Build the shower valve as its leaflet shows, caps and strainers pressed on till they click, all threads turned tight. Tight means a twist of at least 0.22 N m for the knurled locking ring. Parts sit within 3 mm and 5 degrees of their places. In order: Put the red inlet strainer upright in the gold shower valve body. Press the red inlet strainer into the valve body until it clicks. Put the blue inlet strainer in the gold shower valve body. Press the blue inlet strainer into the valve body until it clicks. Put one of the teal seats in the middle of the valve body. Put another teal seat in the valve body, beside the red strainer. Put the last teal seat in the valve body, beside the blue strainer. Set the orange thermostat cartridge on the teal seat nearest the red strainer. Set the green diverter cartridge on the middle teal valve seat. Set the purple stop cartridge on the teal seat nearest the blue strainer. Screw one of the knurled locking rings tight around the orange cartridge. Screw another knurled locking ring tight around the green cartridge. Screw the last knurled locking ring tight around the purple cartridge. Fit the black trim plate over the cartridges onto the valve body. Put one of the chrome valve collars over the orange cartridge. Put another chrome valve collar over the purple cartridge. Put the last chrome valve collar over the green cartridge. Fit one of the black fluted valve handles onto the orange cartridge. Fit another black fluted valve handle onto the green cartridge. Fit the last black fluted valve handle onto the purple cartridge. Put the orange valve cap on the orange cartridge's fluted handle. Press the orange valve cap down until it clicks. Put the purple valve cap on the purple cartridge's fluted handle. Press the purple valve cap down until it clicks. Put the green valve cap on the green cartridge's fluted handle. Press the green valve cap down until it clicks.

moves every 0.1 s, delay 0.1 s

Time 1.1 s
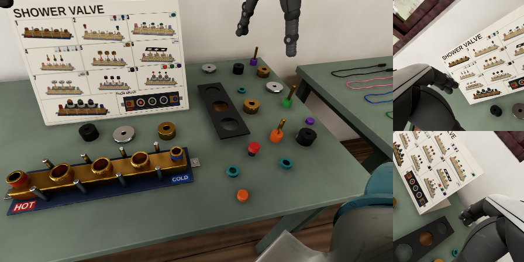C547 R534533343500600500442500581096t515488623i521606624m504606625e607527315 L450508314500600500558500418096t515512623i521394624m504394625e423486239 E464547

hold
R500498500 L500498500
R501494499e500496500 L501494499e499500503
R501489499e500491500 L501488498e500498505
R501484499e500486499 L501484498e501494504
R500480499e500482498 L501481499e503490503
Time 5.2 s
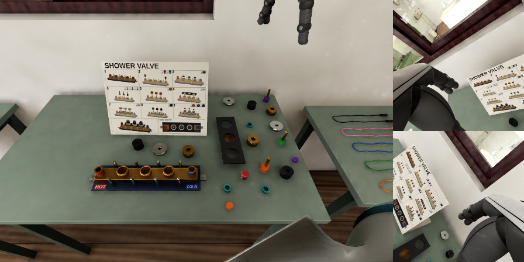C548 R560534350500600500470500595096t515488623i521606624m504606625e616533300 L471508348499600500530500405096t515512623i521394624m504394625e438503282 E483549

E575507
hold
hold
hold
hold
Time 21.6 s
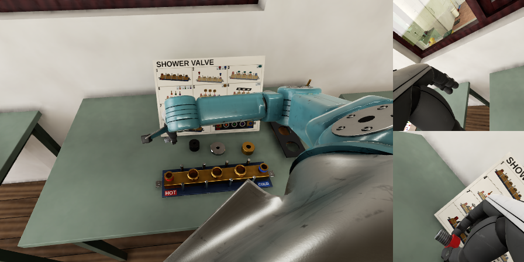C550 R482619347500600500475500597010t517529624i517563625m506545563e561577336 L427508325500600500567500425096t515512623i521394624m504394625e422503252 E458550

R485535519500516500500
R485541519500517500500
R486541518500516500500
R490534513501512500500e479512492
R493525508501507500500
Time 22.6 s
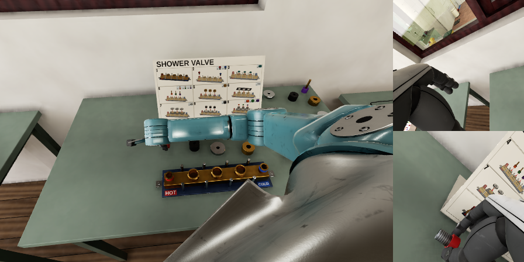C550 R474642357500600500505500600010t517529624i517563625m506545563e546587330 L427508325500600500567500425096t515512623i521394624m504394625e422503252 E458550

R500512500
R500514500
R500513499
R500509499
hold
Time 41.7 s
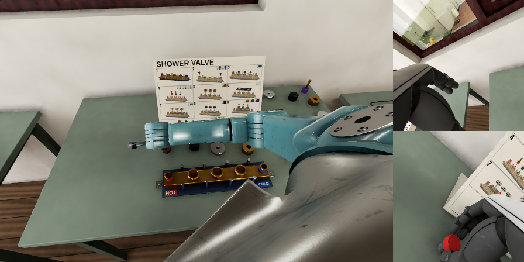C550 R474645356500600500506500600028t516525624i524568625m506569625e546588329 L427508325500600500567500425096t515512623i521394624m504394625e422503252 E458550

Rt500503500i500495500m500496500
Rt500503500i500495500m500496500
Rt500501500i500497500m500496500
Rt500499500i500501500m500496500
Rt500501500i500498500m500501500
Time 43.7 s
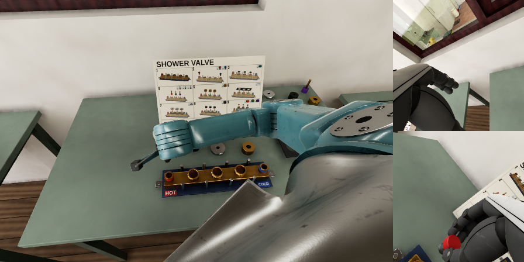C550 R479621327499600500461499592018t515528624i524561626m506562625e556583332 L427508325500600500567500425096t515512623i521394624m504394625e422503252 E458550

R502517483499492500500
R501513492
R500505498
R500501500
hold
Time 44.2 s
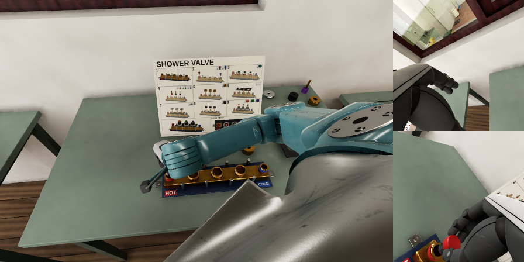C550 R480626322500600500455500589018t515528624i524561626m506562625e558584331 L427508325500600500567500425096t515512623i521394624m504394625e422503252 E458550

hold
R500504501
R499509502
R499510501
R499507499
R500504499
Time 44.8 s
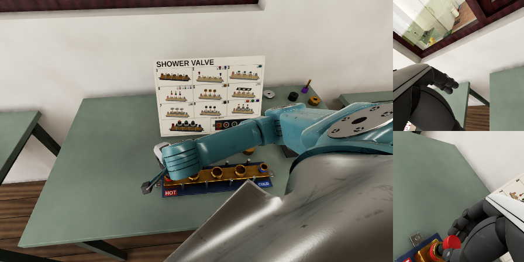C550 R479629323500600499455500589018t515528624i524561626m506562625e558585330 L427508325500600500567500425096t515512623i521394624m504394625e422503252 E458550

R501503501
R501502502
R500501502
hold
R499500500
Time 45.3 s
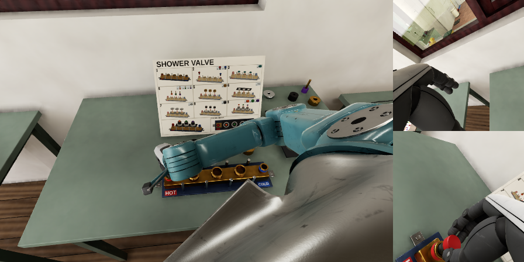C550 R479630323500600499455500589018t515528624i524561626m506562625e559585330 L427508325500600500567500425096t515512623i521394624m504394625e422503252 E458550

R499500499
R500501498
R501501499
R502500500
R501501501
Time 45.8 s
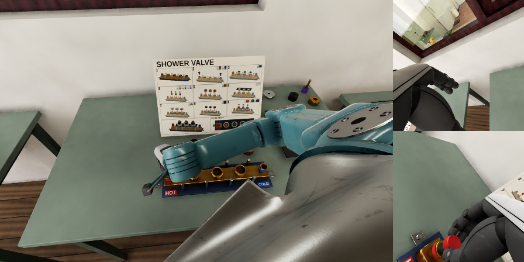C550 R479630323500600499455500589018t515528624i524561626m506562625e559586330 L427508325500600500567500425096t515512623i521394624m504394625e422503252 E458550

R499503501
R499509500
R500514500
R500511500
hold
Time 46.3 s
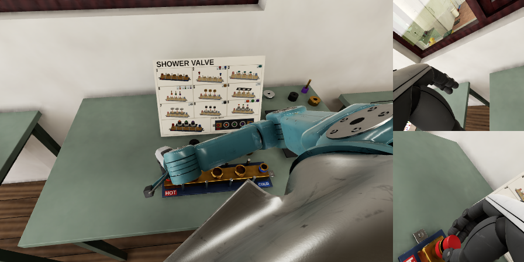C550 R479635323500600499455500589018t515528624i524561626m506562625e559587328 L427508325500600500567500425096t515512623i521394624m504394625e422503252 E458550

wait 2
Rt501509498i499495499m500496499
Rt500501500i500499500m500499500
Rt500499500i500501500m500501500
Rt500499500i500502500m500502500
Rt500499500i500502500m500502500
Rt500498500i500503500m500503500
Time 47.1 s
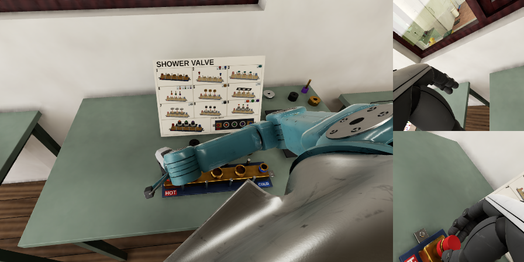C550 R479635323500600499455500589023t515526625i524563626m506564625e559587328 L427508325500600500567500425096t515512623i521394624m504394625e422503252 E458550

Rt500496500i500506500m500505500
hold
Rt500499500
Rt500501500
R500496500i500500499
R499489502
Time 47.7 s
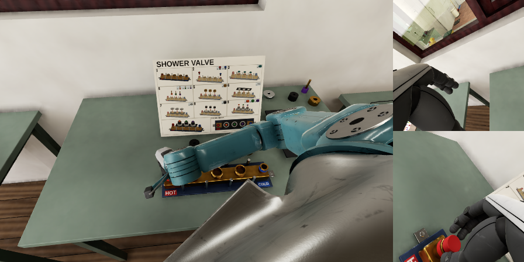C550 R479635323500600499455500589031t515523625i524569626m506569625e559587329 L427508325500600500567500425096t515512623i521394624m504394625e422503252 E458550

R497485506
R494489512
R493497513501500499500
R496504508
R499507502e500499501
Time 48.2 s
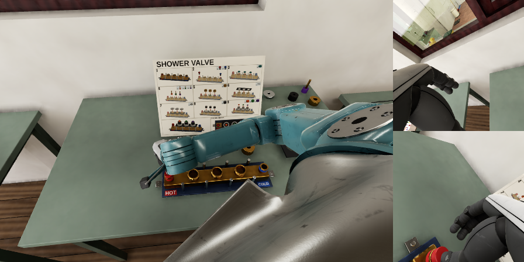C550 R477630327500600500455500589030t515524625i524569625m506569625e558585330 L427508325500600500567500425096t515512623i521394624m504394625e422503252 E458550

R500509500
R500509500
R501513500t501501500
R501514500
R502514500t502502500
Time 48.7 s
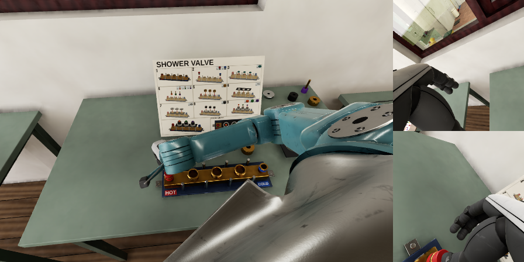C550 R476632328500600500455500589031t513523624i524569625m506569625e557585331 L427508325500600500567500425096t515512623i521394624m504394625e422503252 E458550

Rt503502500
Rt504502500
R502513501t504503501
R502505501
R501488500501500500500t504503501
R508477505501498501500
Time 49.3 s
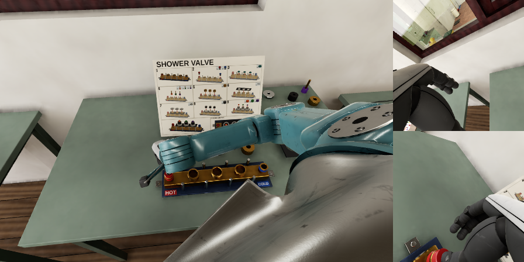C550 R477631327501600499454502589028t516525625i524569625m506569625e558584331 L427508325500600500567500425096t515512623i521394624m504394625e422503252 E458550

R526479515501495501500t500499500
R542489522500493500500t498499500e553462509
R548493525500492500500e559453505
R548493526500492500500t499499500
R548492526500492500500
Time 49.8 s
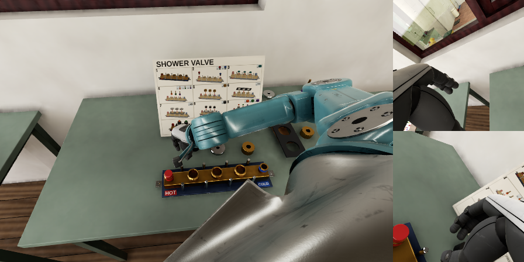C550 R495624337500600499445501584029t515525625i524569625m506569625e576570334 L427508325500600500567500425096t515512623i521394624m504394625e422503252 E458550

R549492526500491500500
R549493526500491500500
R549493527500492500500
R548494527500492500500
R548493526500491500500
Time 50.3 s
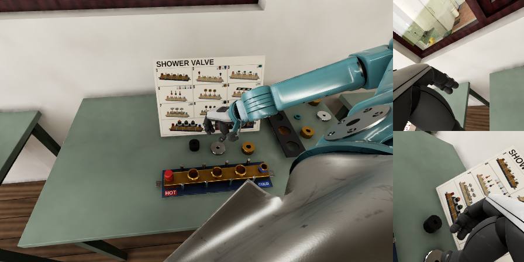C550 R521620351500600500433501574030t515524625i524569625m506569625e600538327 L427508325500600500567500425096t515512623i521394624m504394625e422503252 E458550

R548493526500491500500
R549493526500492500500
R548493526500492500500
R548493527500492501500
R547493527500491501500
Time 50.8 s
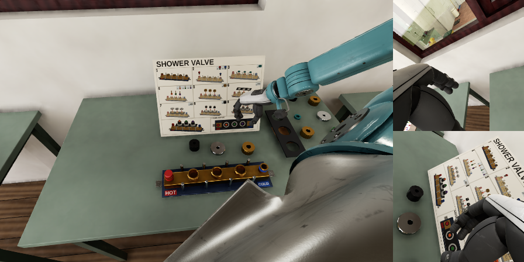C550 R547616365501600500422500562030t515524625i524569625m506569625e601514320 L427508325500600500567500425096t515512623i521394624m504394625e422503252 E458550

R546493526500491500500
R547493525500491500500
R547493525500492500500
R546494524500492500500
R541495521500493500500
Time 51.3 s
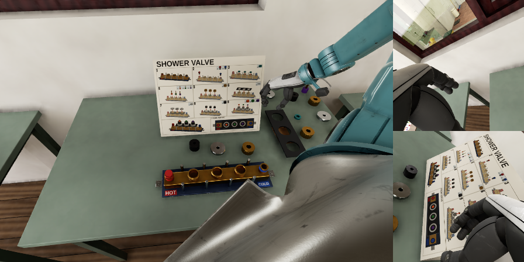C550 R575611381500600500412500547030t515524625i524569625m506569625e591509328 L427508325500600500567500425096t515512623i521394624m504394625e423503252 E458550

R532496517500495500500
R520497511500497500500
R509499505
R502500501
R500500500500500499500
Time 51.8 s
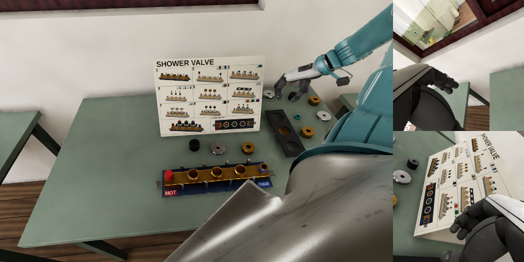C550 R585610386500600500410500543030t515524625i524569625m506569625e592515329 L427508325500600500567500425096t515512623i521394624m504394625e423503252 E458550

R500500500
hold
hold
hold
B497496502
B492489506
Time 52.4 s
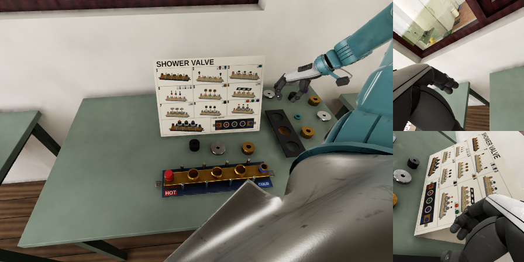C550 R585610386500600500410500543030t515524625i524569625m506569625e592515329 L427508325500600500567500425096t515512623i521394624m504394625e423503252 E458550

B487481511
R502501500 B482474515
B477467518
B473461522
B469456525
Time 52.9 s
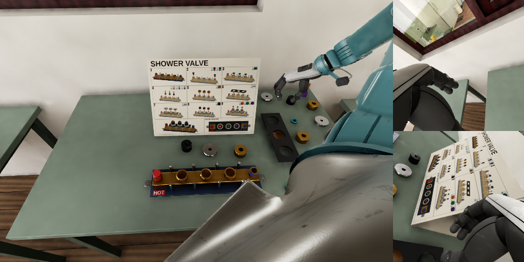C550 R585610386501600500410500543030t515524625i524569625m506569625e590514328 L427508325500600500567500425096t515512623i521394624m504394625e420503252 E458550

B466451527
B465448529
B464446530
B463445531
B463446531
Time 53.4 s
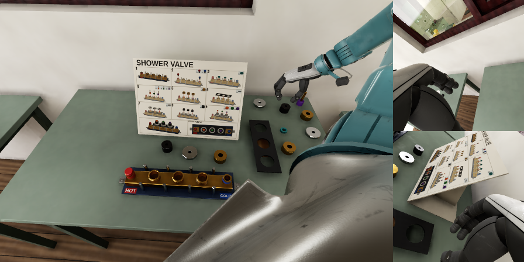C550 R585610386500600500410500543030t515524625i524569625m506569625e589514328 L427508325500600500567500425096t515512623i521394624m504394625e419503252 E458550

B464448530
B466450528
B469454526
B472459523
B476465520
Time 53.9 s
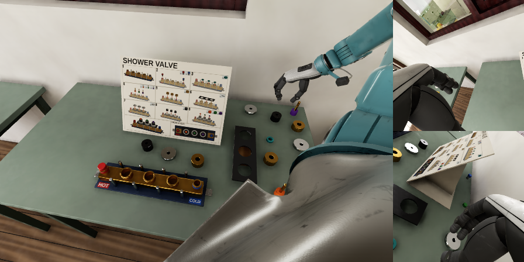C550 R585610386500600500410500543030t515524625i524569625m506569625e591514329 L427508325500600500567500425096t515512623i521394624m504394625e422503252 E458550

B480471516
B485479512
B490487508
B496494503
hold
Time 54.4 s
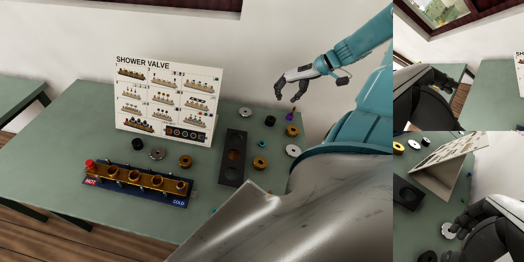C550 R585610386500600500410500543030t515524625i524569625m506569625e591515329 L427508325500600500567500425096t515512623i521394624m504394625e422503252 E458550

hold
hold
hold
R505494502500499500500
R510487506500498500500
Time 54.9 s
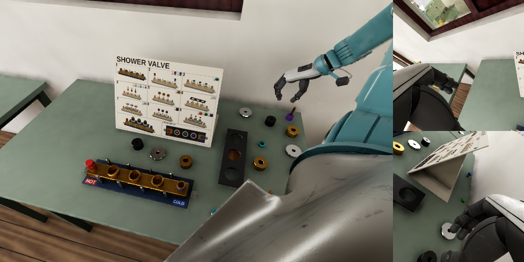C550 R586609386500600500409500542030t515524625i524569625m506569625e591514329 L427508325500600500567500425096t515512623i521394624m504394625e422503252 E458550

R517480509500497500500
R521475511500496500500
R523474512500495500500
R522478513500495500500
R518487511500496500500
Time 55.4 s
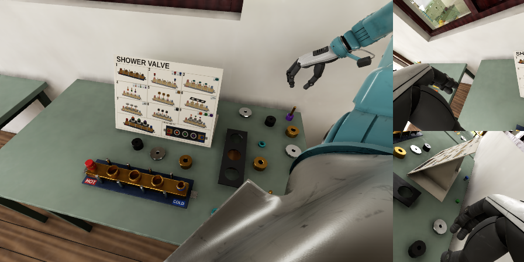C550 R596597392500600500406500535030t515524625i524569625m506569625e592518331 L427508325500600500567500425096t515512623i521394624m504394625e422503252 E458550

R513496507500497500500
R508500503
hold
hold
hold
hold
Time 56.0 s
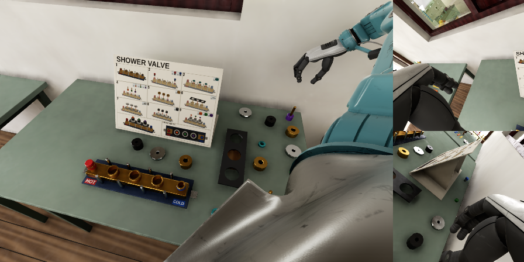C550 R600596394500600500405500533030t515524625i524569625m506569625e593524331 L427508325500600500567500425096t515512623i521394624m504394625e423503252 E458550

hold
R499500500
R498500500
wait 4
Li501500500
Li502500500m501500500
Li502500500m502500500
hold
hold
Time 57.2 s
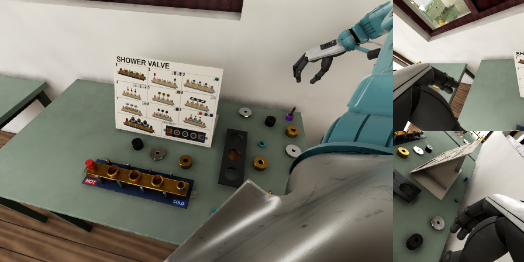C550 R600596394500600500405500533030t515524625i524569625m506569625e593524331 L427508325500600500567500425096t515512623i523395624m505394625e423503252 E458550

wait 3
R490502495500502500500 Lt500495501i501509501m500506500
R478503489500504500500 Lt500490501i501514501m500511500
R467504482500505500500 Lt500488501i500514500m500512500
R460506477500507500500 Lt500487500i500511500m500512500
R456507474500508500500 Lt500488500i500512500m500512500
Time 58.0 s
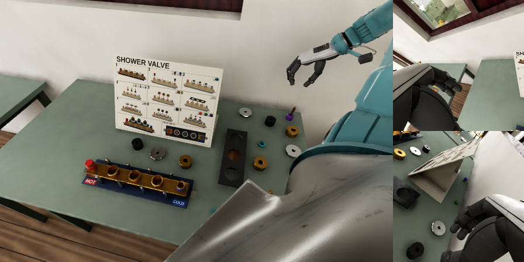C550 R589598388500600501408500538030t515524625i524569625m506569625e590508328 L427508325500600500567500425079t515501624i524410625m506405625e423503252 E458550

R454507472499508501500e491469488 Lt500488500i500513500m500512500
R452507472499508501500 Lt500487500i500512500m500512500
R452507472499508500500 Lt500489500i500505500m500512500
R452507473499508500500 Lt500492500i500504500m500505500
R453507473500508501500 Lt500498500m501504500
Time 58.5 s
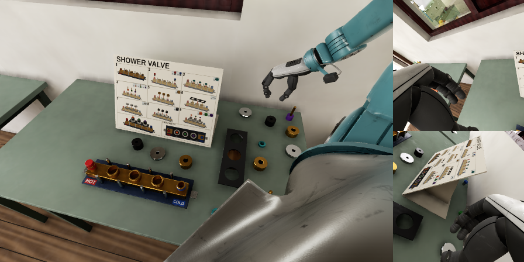C550 R567601375500600500414500551030t515524625i524569625m506569625e588497322 L427508325500600500567500425046t515484624i524425625m506422625e423503252 E458550

R453507473500508501500 Lt500502500i500501500m501500500
R454508474500508500500 Lt500494499i500504499m500505499
R455507475499508500500 Lt500498500i500501500m500501500
R458506476499507500500 Lt500494499i500503499m500503499
R467505481500506500500 Lt500501500i500498500m500499500
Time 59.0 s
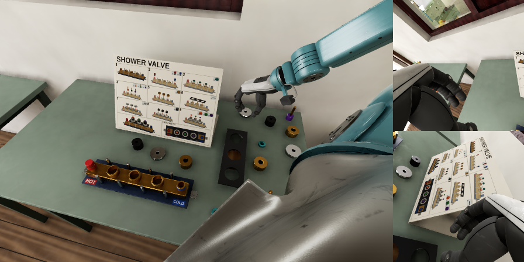C550 R539605360500600499424500565030t515524625i524569625m506569625e600507317 L427508325500600500567500425036t515479624i524428625m506427625e423503252 E458550

R477504487501504500500
R488502494 Li500498501
R496501498500501500500
hold
hold
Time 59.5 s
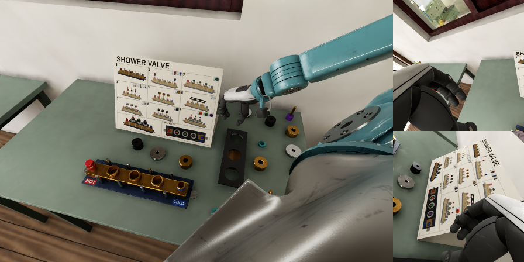C550 R530606355500600500427500569030t515524625i524569625m506569625e603515318 L427508325500600500567500425038t515479624i524427625m506427625e423503252 E458550

hold
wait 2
L498502501500500499500
L495506501500501498500
L491510502501501497500
L488513503501501496500
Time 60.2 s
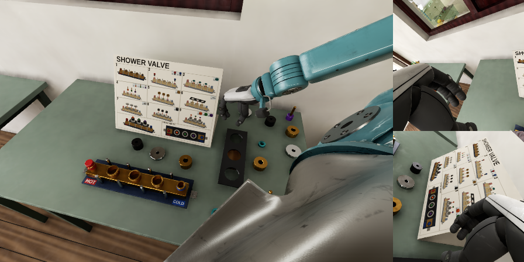C550 R531606355500600500427500569030t515524625i524569625m506569625e603515318 L425509325502600500566499425038t515479624i524427626m506427625e421504252 E458550

L485517503501501495500
L481521503502501494500e482524499
L477526503503501493500e479530498
L474531502503500492500e478532496
L470535500503500491500e476536493
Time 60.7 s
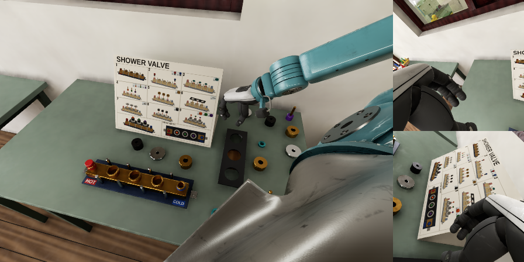C550 R531607355500600500427500569030t515524625i524569625m506569625e603515318 L414523327514599504564494424038t515479624i524427626m506427625e410518250 E458550

L468538497504499491500e476540489
L465542494504498492500e477545485
L462546490504497492500e478547481
L460550485504495492500e480550477
L458552480504494493500e483551472
